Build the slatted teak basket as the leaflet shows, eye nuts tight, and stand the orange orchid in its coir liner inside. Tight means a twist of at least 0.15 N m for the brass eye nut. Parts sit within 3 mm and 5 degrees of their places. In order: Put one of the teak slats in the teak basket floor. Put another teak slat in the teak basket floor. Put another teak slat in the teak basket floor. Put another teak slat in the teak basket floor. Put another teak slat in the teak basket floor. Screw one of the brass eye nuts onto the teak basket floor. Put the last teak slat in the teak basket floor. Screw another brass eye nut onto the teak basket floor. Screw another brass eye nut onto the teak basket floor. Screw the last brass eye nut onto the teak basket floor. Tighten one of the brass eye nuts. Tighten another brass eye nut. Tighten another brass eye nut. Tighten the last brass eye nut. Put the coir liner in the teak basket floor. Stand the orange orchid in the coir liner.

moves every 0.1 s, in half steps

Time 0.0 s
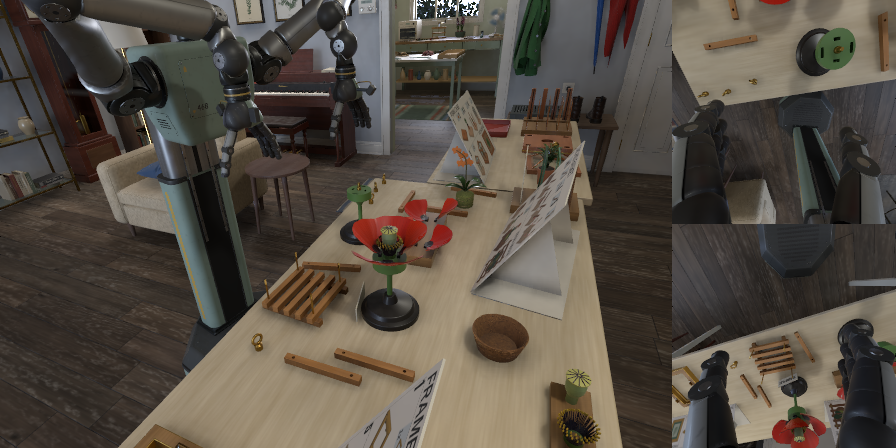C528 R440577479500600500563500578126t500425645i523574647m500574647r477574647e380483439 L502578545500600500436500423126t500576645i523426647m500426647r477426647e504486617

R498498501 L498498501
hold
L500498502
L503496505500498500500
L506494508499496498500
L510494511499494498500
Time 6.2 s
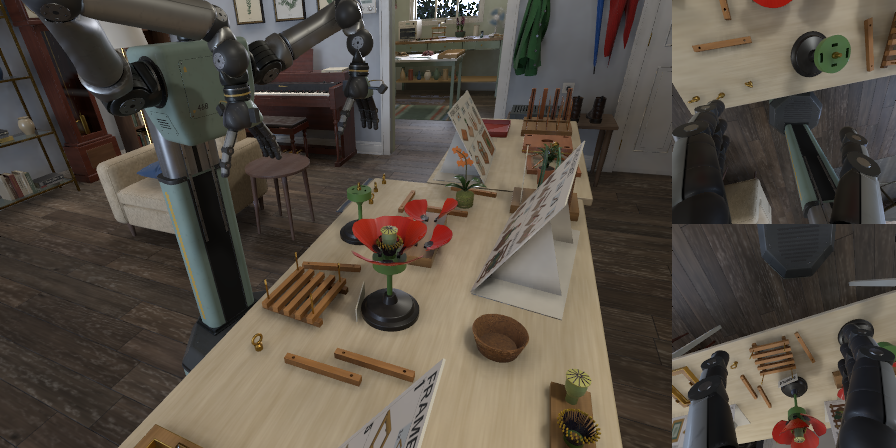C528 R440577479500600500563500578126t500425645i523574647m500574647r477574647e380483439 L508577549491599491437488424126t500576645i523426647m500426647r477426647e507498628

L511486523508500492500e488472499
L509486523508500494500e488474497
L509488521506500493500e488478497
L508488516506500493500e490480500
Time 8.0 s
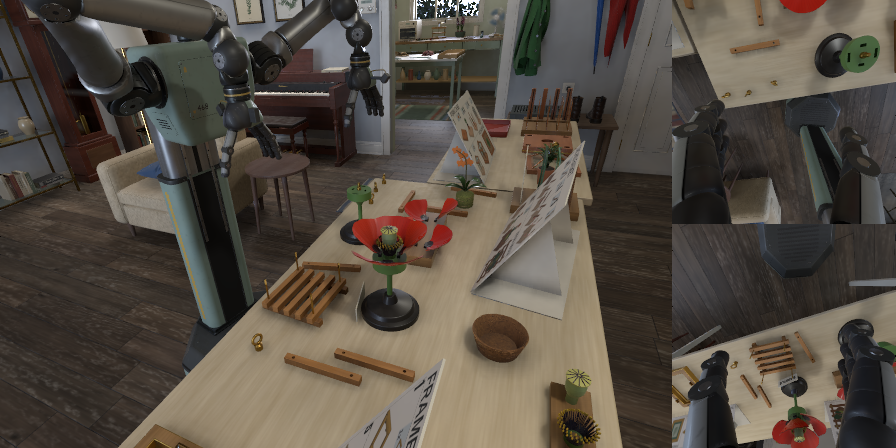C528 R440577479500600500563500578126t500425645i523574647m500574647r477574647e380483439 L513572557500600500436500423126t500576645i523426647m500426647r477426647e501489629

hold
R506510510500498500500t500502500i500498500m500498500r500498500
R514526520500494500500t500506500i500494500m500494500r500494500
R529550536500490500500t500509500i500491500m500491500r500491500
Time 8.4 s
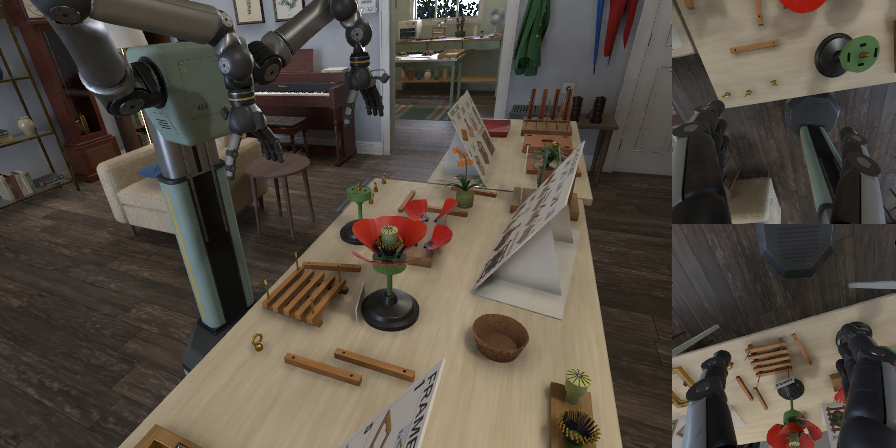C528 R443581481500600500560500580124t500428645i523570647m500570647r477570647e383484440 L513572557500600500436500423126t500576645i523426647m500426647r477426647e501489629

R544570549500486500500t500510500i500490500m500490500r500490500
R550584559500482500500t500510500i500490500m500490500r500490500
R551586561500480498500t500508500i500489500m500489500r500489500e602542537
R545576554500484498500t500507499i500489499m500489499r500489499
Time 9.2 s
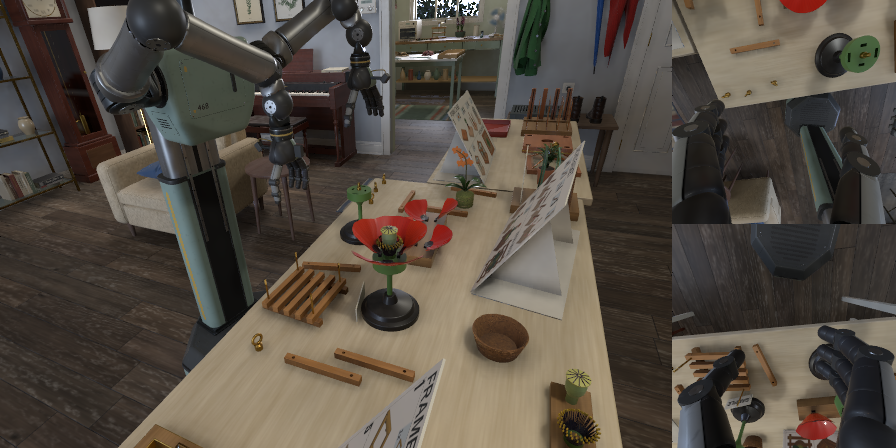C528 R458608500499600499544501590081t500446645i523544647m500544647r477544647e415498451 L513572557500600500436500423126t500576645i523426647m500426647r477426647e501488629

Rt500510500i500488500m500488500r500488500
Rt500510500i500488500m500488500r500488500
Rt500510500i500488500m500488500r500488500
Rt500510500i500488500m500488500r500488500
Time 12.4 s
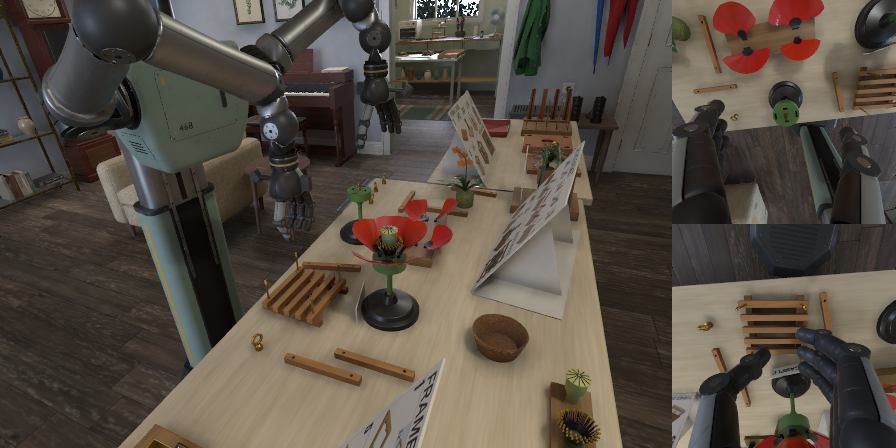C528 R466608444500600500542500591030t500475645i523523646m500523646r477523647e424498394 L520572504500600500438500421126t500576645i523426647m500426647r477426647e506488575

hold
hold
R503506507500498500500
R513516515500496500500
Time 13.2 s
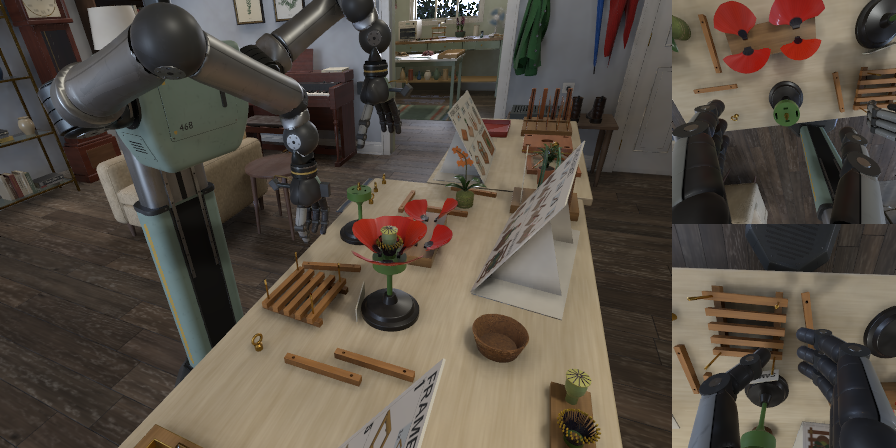C528 R476619457499600500531501595030t500475645i523523646m500523646r477523647e436505405 L520573504500600500439500421126t500576645i523426647m500426647r477426647e506488575

R545564560500482498500e554546568
R541566553500484498500e545550562
R527562535500490498500e531550542
R512554519500494498500e519542525
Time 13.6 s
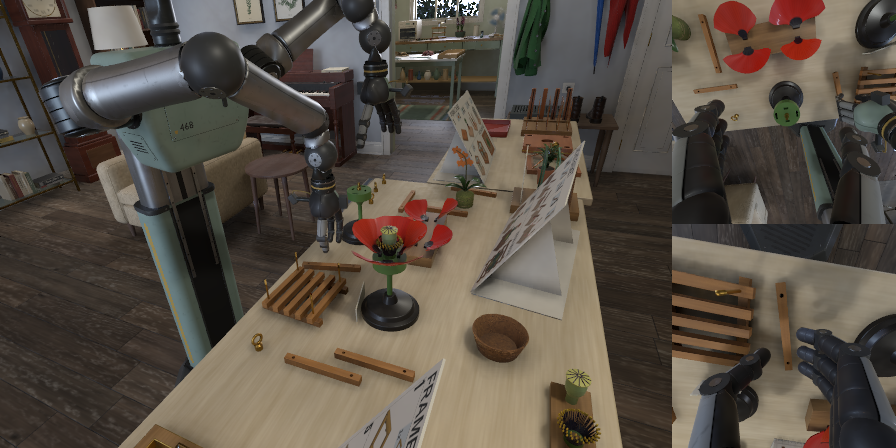C528 R484633467499600499521501598030t500475645i523523646m500523646r477524647e446516418 L520573504500600500439500421126t500576645i523426647m500426647r477426647e506488575

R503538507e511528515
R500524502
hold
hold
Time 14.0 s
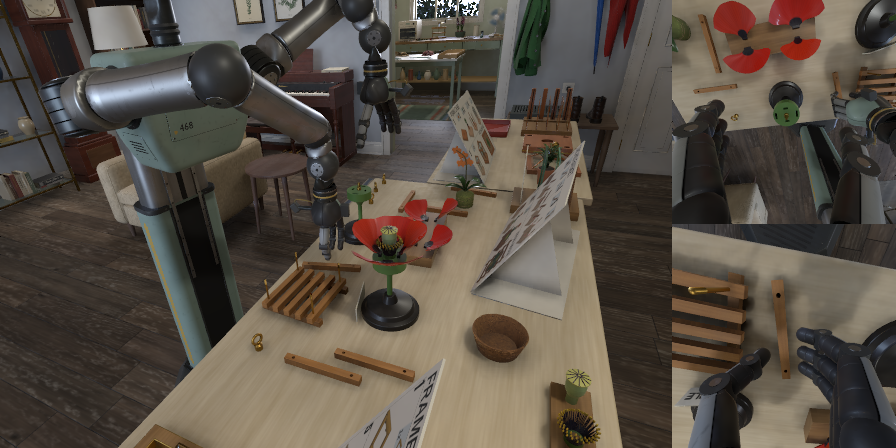C528 R485638468500600499520501598030t500475645i523523646m500523646r477524647e447520420 L520572504500600500439500421126t500576645i523426647m500426647r477426647e506488575

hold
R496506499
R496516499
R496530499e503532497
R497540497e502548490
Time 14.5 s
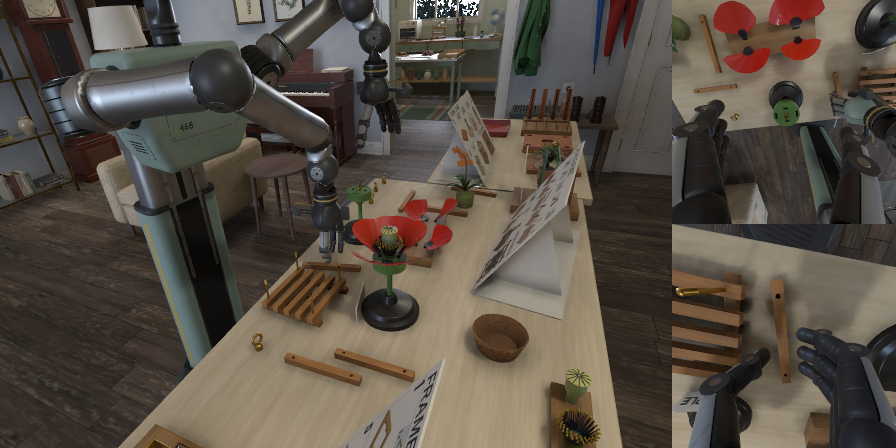C528 R484641468500600499520501598030t500475645i523523646m500523646r477524647e448523420 L520573504500600500439500421126t500576645i523426647m500426647r477426647e506488575

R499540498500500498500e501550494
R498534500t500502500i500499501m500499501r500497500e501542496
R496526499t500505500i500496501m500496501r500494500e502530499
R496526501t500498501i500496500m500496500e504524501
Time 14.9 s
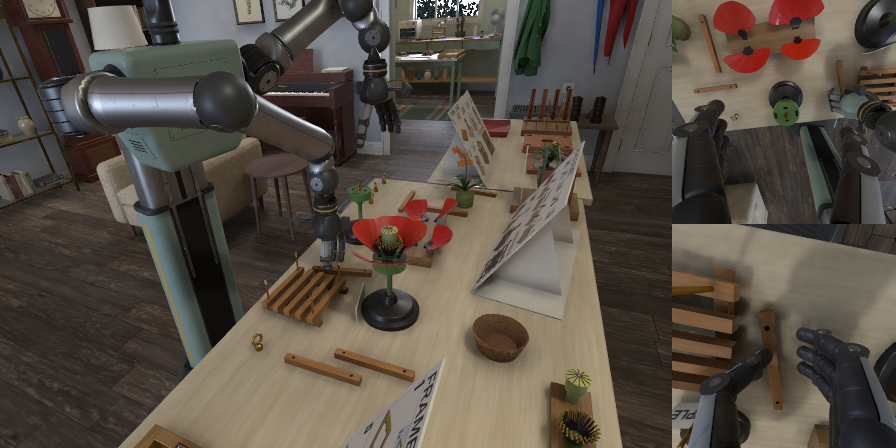C528 R484647467501600498520501598026t500479643i523522647m500522647r477521647e448531419 L519572504500600500438500421126t500576645i523426647m500426647r477426647e506488575

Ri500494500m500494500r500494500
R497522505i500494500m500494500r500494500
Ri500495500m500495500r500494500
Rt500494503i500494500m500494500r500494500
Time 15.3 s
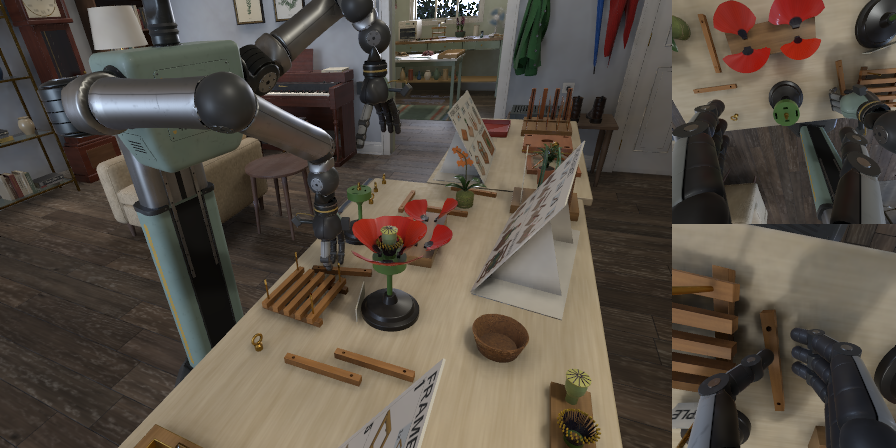C528 R485647467500600497520502598019t500479642i523516647m500516647r477515647e448531419 L519573504500600500439500421126t500576645i523426647m500426647r477426647e506488575

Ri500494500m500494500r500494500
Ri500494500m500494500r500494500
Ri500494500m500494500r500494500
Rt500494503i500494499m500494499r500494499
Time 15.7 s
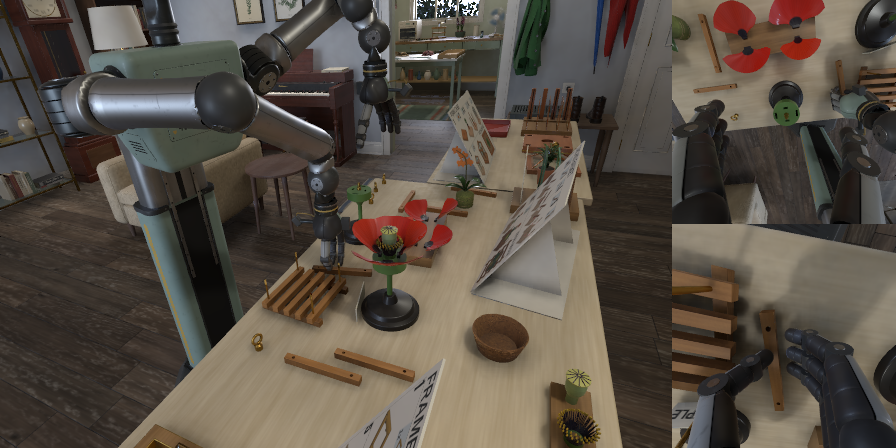C528 R485647467500600497520503598013t500479642i523509647m500509647r477508647e448531420 L519572504500600500439500421126t500576645i523426647m500426647r477426647e506488575

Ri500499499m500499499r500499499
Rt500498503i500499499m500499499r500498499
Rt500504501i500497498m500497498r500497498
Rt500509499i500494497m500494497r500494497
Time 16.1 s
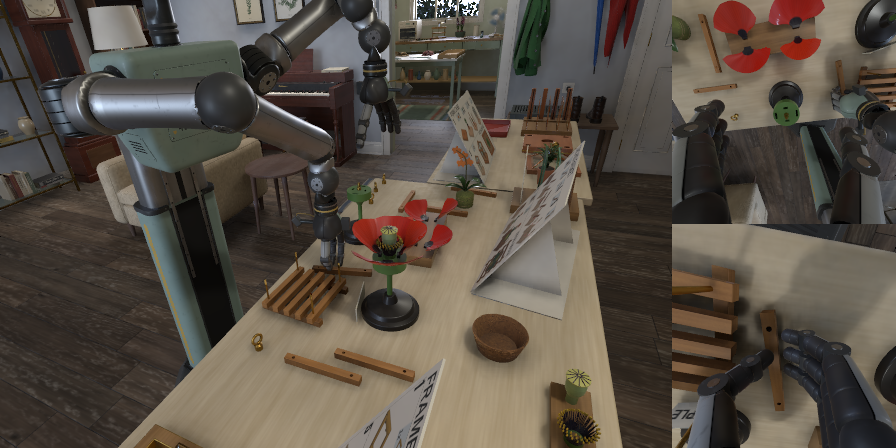C528 R485647467500600497520503598008t500480641i523506645m500506645r477504646e448531420 L519572504500600500439500421126t500576645i523426647m500426647r477426647e506488575

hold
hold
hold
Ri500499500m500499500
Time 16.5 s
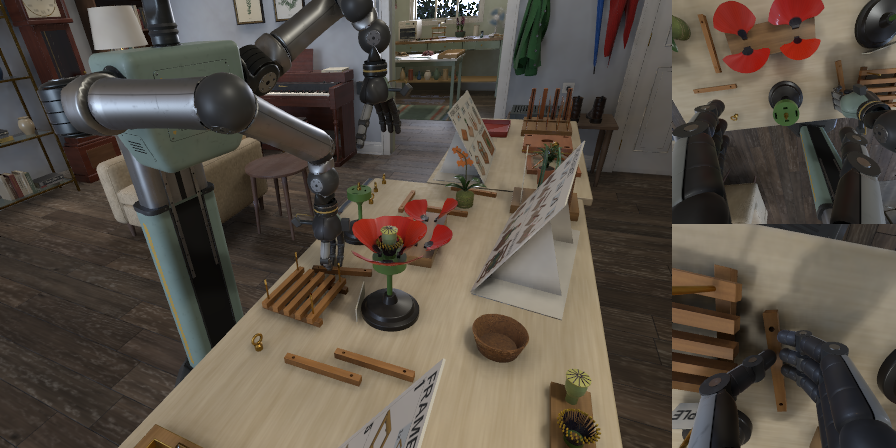C528 R484647466500600497521503598002t500482640i523502644m500502644r477502644e448531419 L519572504500600500439500421126t500576645i523426647m500426647r477426647e506488575

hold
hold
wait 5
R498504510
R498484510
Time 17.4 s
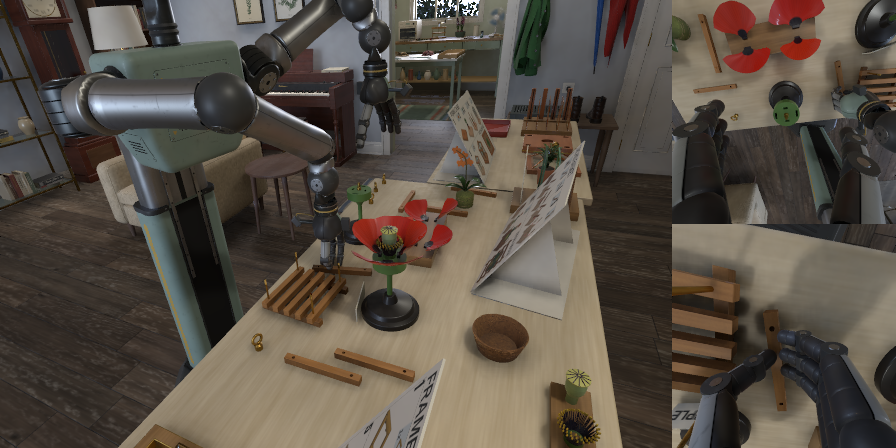C528 R484647467500600498520502598002t500483641i523502644m500502644r477501644e448531419 L519572504500600500439500421126t500576645i523426647m500426647r477426647e506488575

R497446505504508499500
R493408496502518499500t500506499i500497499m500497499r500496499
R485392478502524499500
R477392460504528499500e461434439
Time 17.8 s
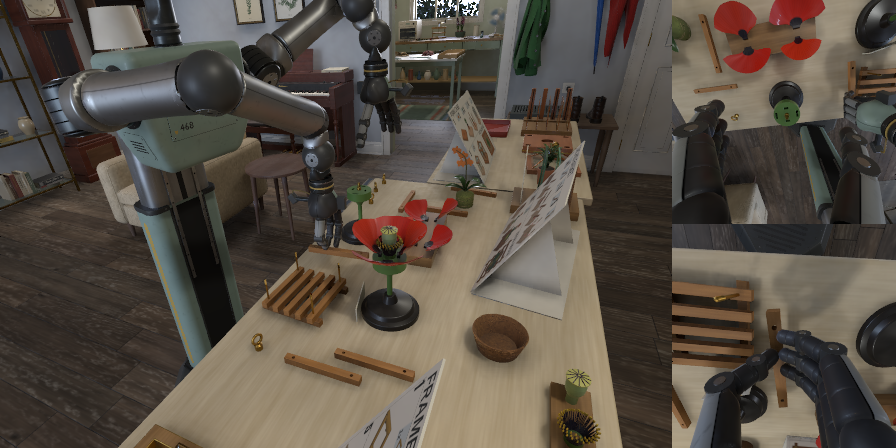C528 R483628465501600500534499594000t500485642i523502644m500501644r477501645e445522413 L520572504500600500439500421126t500576645i523426647m500426647r477426647e506488575

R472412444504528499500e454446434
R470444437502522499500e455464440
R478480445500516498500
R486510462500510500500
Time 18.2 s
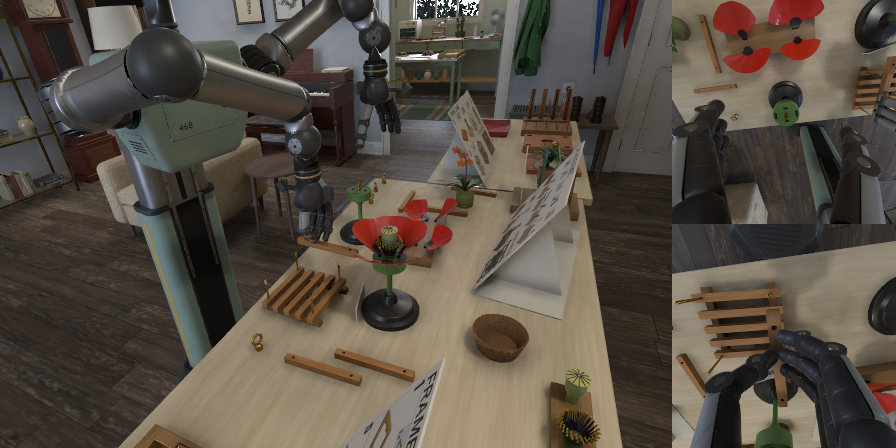C528 R478619452503600502548497588000t500485642i523501644m500501644r477501645e435513399 L519572504500600500439500421126t500576645i523426647m500426647r477426647e506488575

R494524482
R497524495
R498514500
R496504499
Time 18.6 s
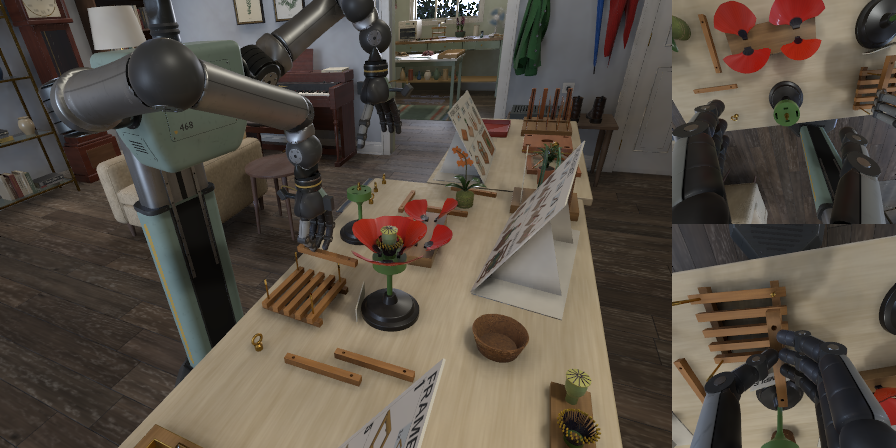C528 R478623451502600502548498588000t500485642i523501644m500501644r477501645e435516398 L520572504500600500439500421126t500576645i523426647m500426647r477426647e506488576

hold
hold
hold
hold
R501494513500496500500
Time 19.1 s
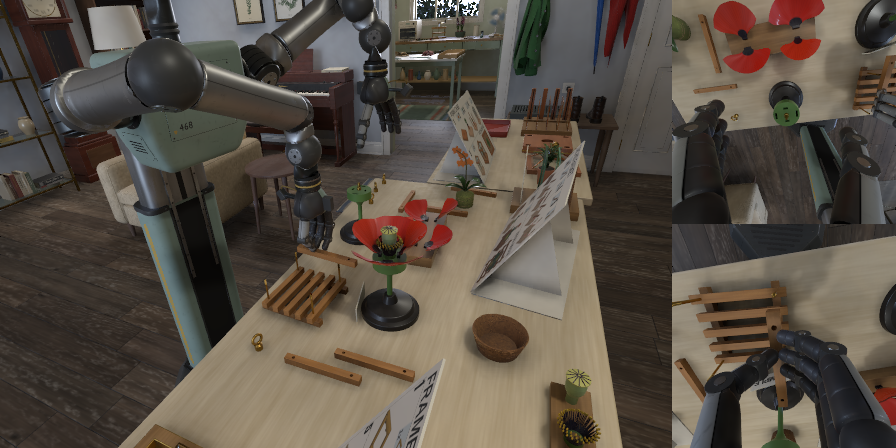C528 R478623451502600502548498588000t500485642i523501644m500501644r477501645e435516398 L520572504500600500439500421126t500576645i523426647m500426647r477426647e506488575

R503492530500492500500
R507504555498482500500
R509524574496474501500
R504552579496468501500
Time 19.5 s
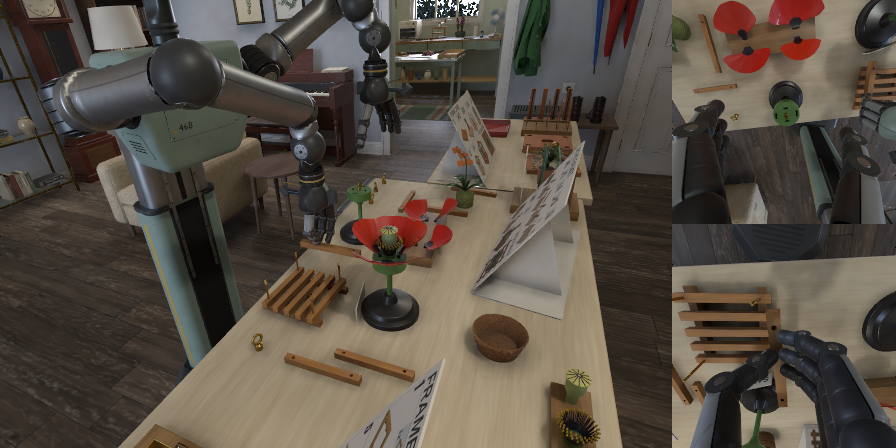C528 R479623459502600501540498592000t500485642i523501644m500501644r477501645e441518407 L519572504500600500439500421126t500576645i523426647m500426647r477426647e506488575

R498574569496468499500e541542569
R495576546498476500500e529544552
R494564525499486498500e518540535
R493546511
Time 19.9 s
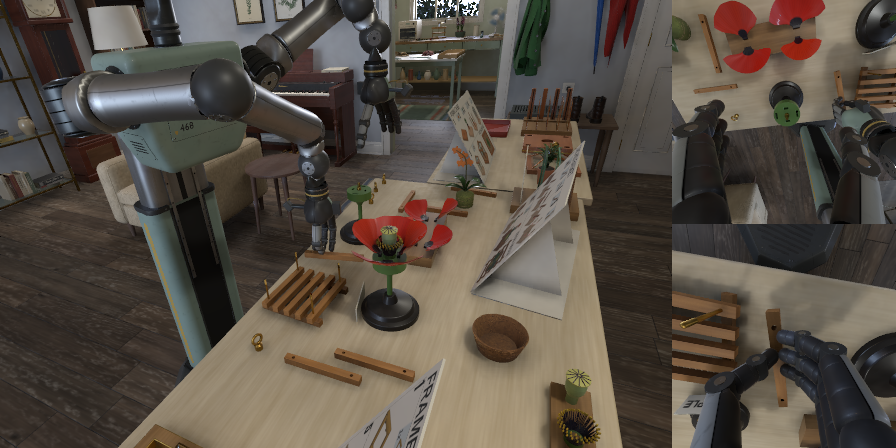C528 R479640473501600498520501598000t500485642i523501644m500501644r477501645e448527419 L520572504500600500439500421126t500576645i523426647m500426647r477426647e506488575

R496528501
R498514500500500500500
hold
hold
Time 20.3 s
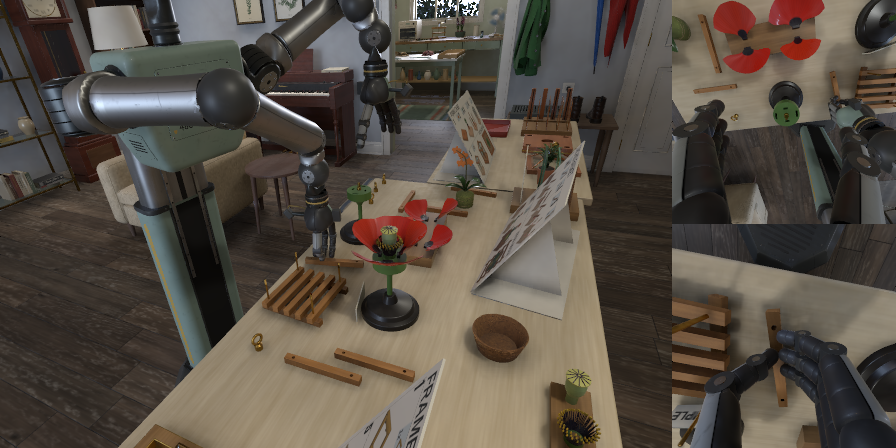C528 R479644473502600498519502598000t500485642i523501644m500501644r477501645e448529420 L520572504500600500439500421126t500576645i523426647m500426647r477426647e506488575

hold
R496500499
R496506499
R498512500
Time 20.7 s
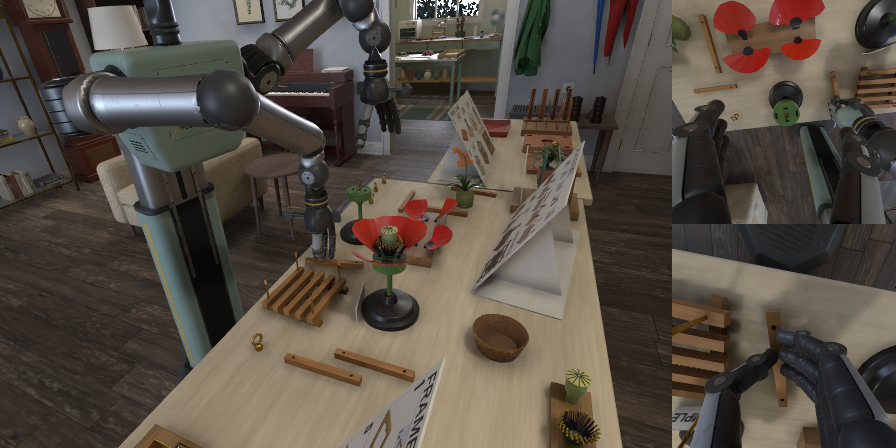C528 R479645473502600498519502598000t500485642i523501644m500501644r477501645e448530420 L520572504500600500439500421126t500576645i523426647m500426647r477426647e506488575

R498512500e501524496
R498510500e497526493
R497506497t500505498i500498499m500498499e497522493
R497504497t500502499i500503501m500504501r500503500
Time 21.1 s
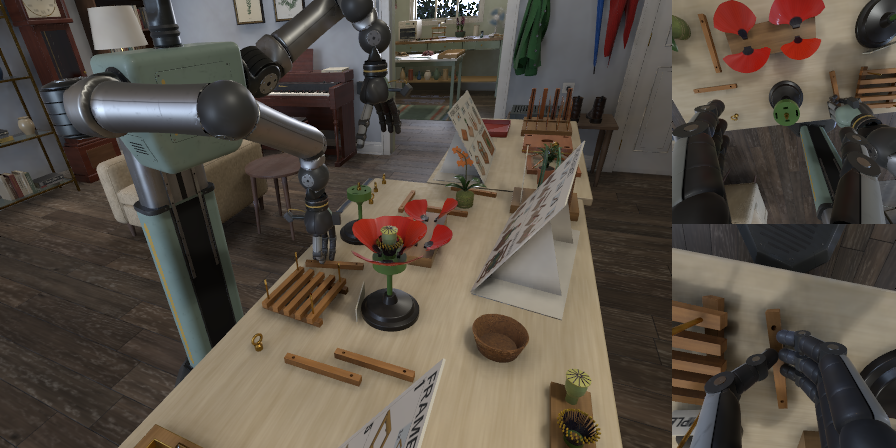C528 R479646473502600498519501598000t500485642i523501644m500501644r477501644e448534419 L520572504500600500439500421126t500576645i523426647m500426647r477426647e505489575

Rt500496502i500512502m500512502r500514502
R498504500t500491503i500518503m500519503r500520503
Rt500490503m500517502r500520502
Rt500488504i500514501m500513501
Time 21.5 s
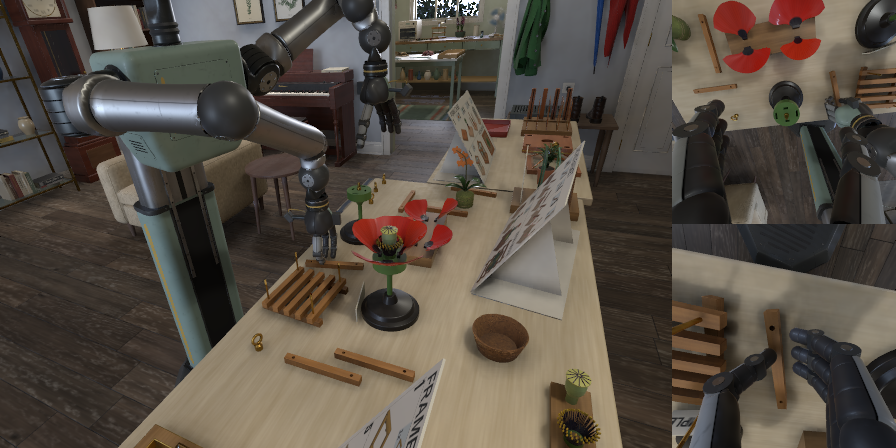C528 R479647473502600498519502598019t500481643i523517647m500518646r477519647e448534419 L520573504500600500439500421126t500576645i523426647m500426647r477426647e506488575

Rt500488503
Rt500490503
Rt500492502i500502500
hold
